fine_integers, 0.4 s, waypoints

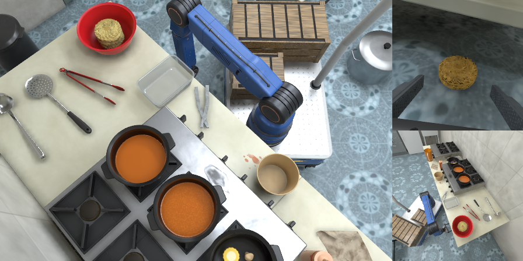R 86 -609 87, 67 -47 -57, -57 -82 1, 128. Camera 858 -416 1832, -35 -1 -94, -2 100 0
8641,-60904,8657,24376,-7598,12796,12800

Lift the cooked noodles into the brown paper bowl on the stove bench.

12812,-63900,5209,23620,-7373,13791,12800
